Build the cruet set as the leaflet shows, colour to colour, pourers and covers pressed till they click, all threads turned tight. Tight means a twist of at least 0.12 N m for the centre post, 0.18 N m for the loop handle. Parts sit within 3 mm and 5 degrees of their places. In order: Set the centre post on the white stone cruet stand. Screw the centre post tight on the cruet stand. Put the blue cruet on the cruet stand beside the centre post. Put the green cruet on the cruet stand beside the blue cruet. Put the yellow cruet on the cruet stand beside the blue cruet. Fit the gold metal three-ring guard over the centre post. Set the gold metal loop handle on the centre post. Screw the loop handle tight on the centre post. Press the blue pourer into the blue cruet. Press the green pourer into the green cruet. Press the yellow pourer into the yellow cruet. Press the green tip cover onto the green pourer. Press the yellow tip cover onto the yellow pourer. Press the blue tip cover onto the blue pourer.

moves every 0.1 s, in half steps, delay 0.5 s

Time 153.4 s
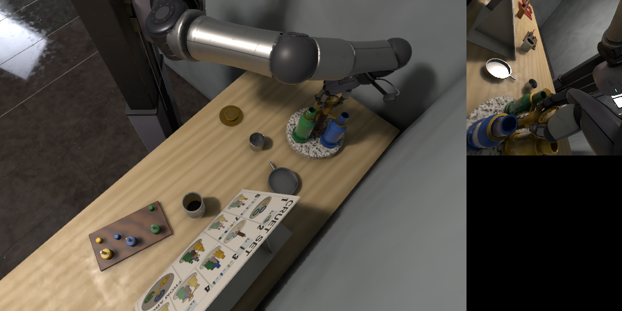C565 R571674370500600500402500518020t513522604i520555606m506555605r492534549e529606345

R500496500501540498500
R499496502501520498500
hold
hold
hold
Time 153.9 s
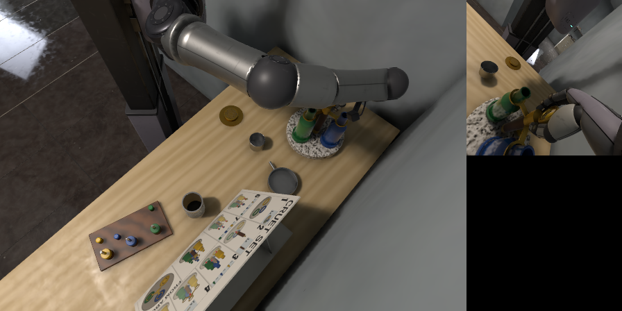C565 R571674370499600499450500587021t513522604i520555606m506555605r492535548e518606333

hold
R500498500500488500500t501507499i499495499m500497499
R498498499500474500500t500500499i500499500m500499500
R498498499500444500500t500498500i500501500m500501500
R497498501500416500500t500497500i500502500m500503500
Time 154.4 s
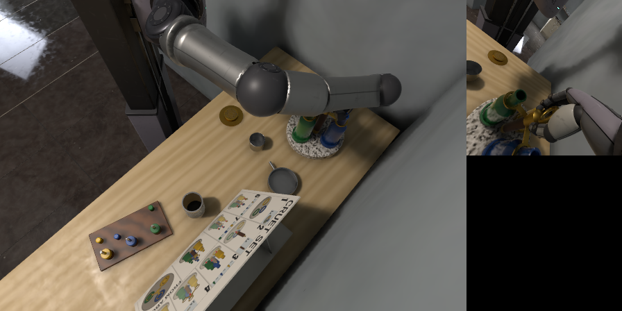C565 R571674370499600500462500592020t513522604i520555606m505555605r491536547e516606331

R497500501500388500500t500496500i500503499m500504499
R499500502500368500500t500495500i500507499m500506499r500499502
R499498502500356500500t499497500m500505500r500499504
R499498504500350500500i500504500r501498505
R499496504500350500500m500501500r501499505
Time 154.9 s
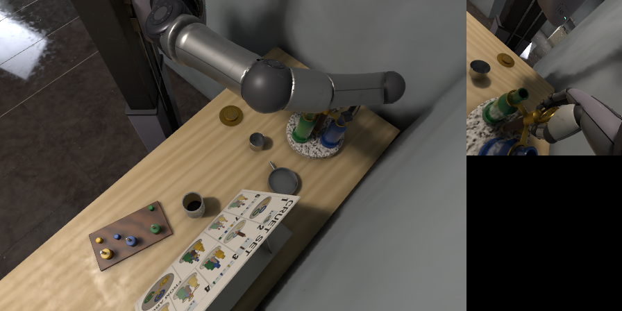C565 R571674370500600500440500580025t514520604i520557606m505557606r491536547e521606335

R497498503499348502500i500499500r500499504
R497498501499348502500r500501503
R497498501497348501500r500500503
R498498499500350500500r500500503
R499498502500350500500r500500503
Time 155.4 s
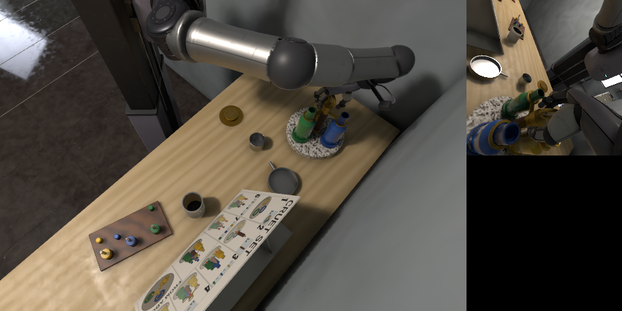C565 R571674370500600500400500497035t513515604i520564605m505563605r492534552e530605348

R499496502500350500500r500500501
R499496504500350500500t500504500i500496500m500496500r500500499e455474449
R496496505500360500500t500505500i500495500r500500499
R496498505500374500500t500505500i500495500m500496500
R496498505500404500500t500504500i500495500m500496500
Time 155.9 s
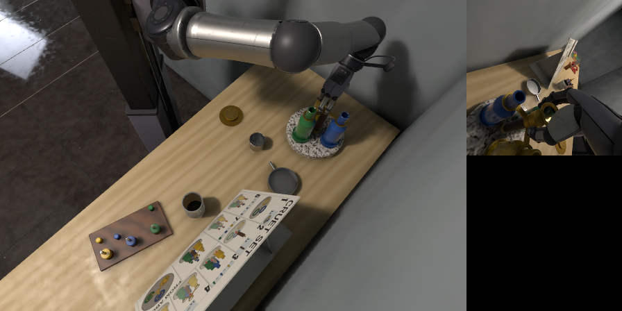C565 R571674370500600500452500412035t513515604i520563605m505563605r492534556e529599349

R499498504498434499500t500499500i500495500m500496500
R499498504498472499500i500495500m500496500
R499498502500508500500i499499500m500496500
R499498502500548500500m500495500
R499498504500582500500t500506499i499496499m500499499r500500499
